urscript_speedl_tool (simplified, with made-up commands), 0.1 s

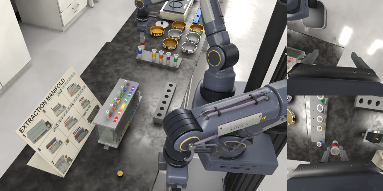R -4 882 1314, -1 100 0, -12 0 -99, 27. L 81 683 353, 0 100 0, -8 0 -100, 110. Base. Camera 1115, 0 71 70, 100 0 0

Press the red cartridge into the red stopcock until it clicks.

right: speedl(in_tool([-0.063, 0.217, -0.075, 0.01, 0.00, -0.57]), a=5)
right: rq_move(255)
left: speedl(in_tool([0.000, 0.000, 0.000, 0.00, 0.00, 0.00]), a=5)
left: rq_move(0)
set_base([0.000, 0.000, 0.00])
